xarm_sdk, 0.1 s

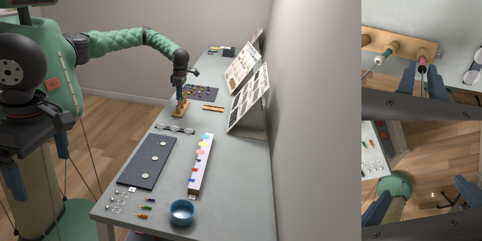R 508 -539 1191, 0 0 -100, 0 -100 0, 110. L 560 379 968, 0 0 -100, -2 -100 0, 21. Base. Camera 834 -859 1526, -18 86 -48, 97 23 4
right.set_servo_cartesian([507.9, -538.8, 1191.1, -179.9, 0.1, 0.0])
right.set_gripper_position(850)
left.set_servo_cartesian([560.3, 378.6, 967.7, -179.8, -0.2, -1.0])
left.set_gripper_position(163)
base.move(0.0, 0.0, 0.0)

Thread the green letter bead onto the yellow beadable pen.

right.set_servo_cartesian([507.7, -538.7, 1191.2, -179.9, 0.1, 0.0])
left.set_servo_cartesian([560.0, 378.5, 970.7, -179.8, -0.2, -1.0])
left.set_gripper_position(233)
